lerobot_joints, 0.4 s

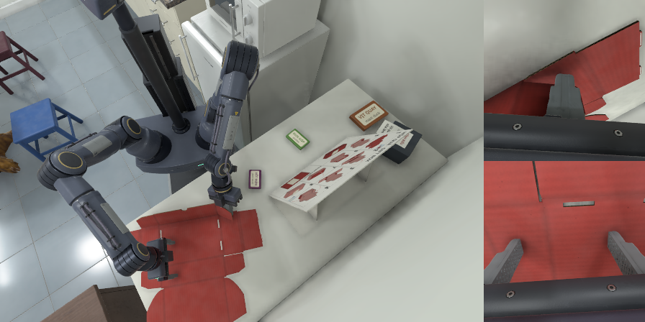R joints -5 47 16 70 -23 68 -64, 571 -76 16, 0 17 -98, -100 1 0, 99. L joints -18 15 -2 123 -59 28 22, 461 153 31, 51 -2 -86, 53 79 30, 0. Torso joints 352. Base. Camera 670 210 920, -41 3 -91, 21 97 -6
{"right_j1.pos": -5.2, "right_j2.pos": 47.3, "right_j3.pos": 15.9, "right_j4.pos": 69.8, "right_j5.pos": -22.9, "right_j6.pos": 68.4, "right_j7.pos": -63.6, "right_grip.pos": 90, "left_j1.pos": -17.6, "left_j2.pos": 14.8, "left_j3.pos": -1.8, "left_j4.pos": 122.7, "left_j5.pos": -58.7, "left_j6.pos": 27.7, "left_j7.pos": 22.2, "left_grip.pos": 0, "t1.pos": 351.9, "forward.pos": 0.0, "left.pos": 0.0, "turn_left.pos": 0.0}

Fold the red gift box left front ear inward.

{"right_j1.pos": -4.8, "right_j2.pos": 47.8, "right_j3.pos": 15.6, "right_j4.pos": 71.6, "right_j5.pos": -23.4, "right_j6.pos": 66.0, "right_j7.pos": -63.6, "right_grip.pos": 91, "left_j1.pos": -18.6, "left_j2.pos": 18.6, "left_j3.pos": 0.7, "left_j4.pos": 114.7, "left_j5.pos": -48.9, "left_j6.pos": 34.2, "left_j7.pos": 23.4, "left_grip.pos": 0, "t1.pos": 350.8, "forward.pos": 0.0, "left.pos": 0.0, "turn_left.pos": 0.0}
